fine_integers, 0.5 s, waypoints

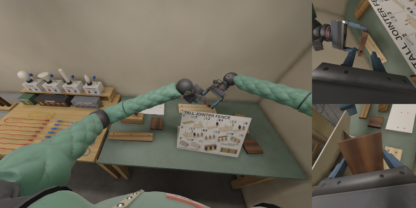R 747 -323 247, -33 60 -73, 88 47 -1, 100. L 703 -244 319, 35 -61 -71, -35 62 -70, 45. Base. Camera 145 -2 859, 67 5 -74, 7 -100 0
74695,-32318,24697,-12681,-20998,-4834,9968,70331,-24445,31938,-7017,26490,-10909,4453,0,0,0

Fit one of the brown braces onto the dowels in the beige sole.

74032,-30556,25520,-12085,-20917,-4997,8949,70493,-24680,31638,-6999,26472,-10915,4453,0,3,4
